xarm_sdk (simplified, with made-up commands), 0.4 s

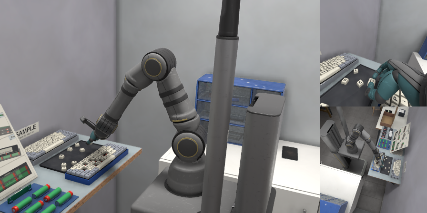R 510 -102 55, 63 6 -77, 10 -100 1, 5, tips 15 26 90, 15 51 92, 5 37 57. Base. Camera -237 980 635, 36 -88 -31, -92 -39 4
arm.set_servo_cartesian([509.9, -101.8, 55.5, 179.5, -39.4, 6.0])
arm.set_gripper_position(52)
arm.move_thumb(14.7, 26.1, 90.3)
arm.move_index(15.0, 50.8, 91.6)
arm.move_middle(5.2, 36.7, 57.3)
base.move(0.0, 0.0, 0.0)

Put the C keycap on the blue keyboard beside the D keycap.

arm.set_servo_cartesian([447.0, -32.5, 54.5, 179.3, -39.0, 2.1])
arm.set_gripper_position(23)
arm.move_thumb(14.8, 28.2, 89.6)
arm.move_index(14.9, 48.9, 90.8)
arm.move_middle(5.1, 36.6, 58.0)
base.move(0.0, 0.1, 0.0)
